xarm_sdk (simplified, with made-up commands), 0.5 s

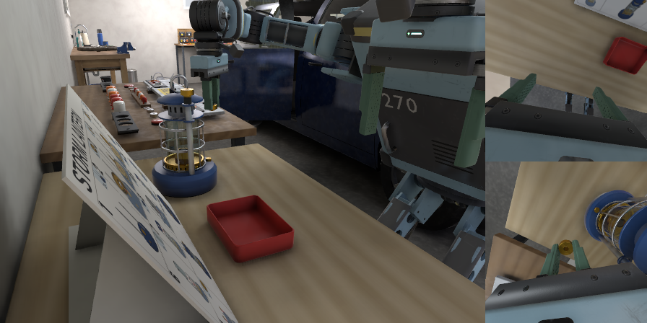R 464 -336 169, -1 0 -100, 79 62 -1, 25. L 476 242 238, 0 0 -100, 0 -100 0, 110. Base. Camera 810 469 349, -44 -82 -36, -88 48 0
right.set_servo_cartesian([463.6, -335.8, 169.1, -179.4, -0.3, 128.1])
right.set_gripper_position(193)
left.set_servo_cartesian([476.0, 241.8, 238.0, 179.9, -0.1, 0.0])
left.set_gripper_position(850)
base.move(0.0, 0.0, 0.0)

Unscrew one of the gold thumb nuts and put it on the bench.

right.set_servo_cartesian([463.2, -336.7, 73.0, -179.4, -0.1, 106.7])
right.set_gripper_position(0)
left.set_servo_cartesian([476.0, 241.6, 238.2, 179.9, -0.1, 0.0])
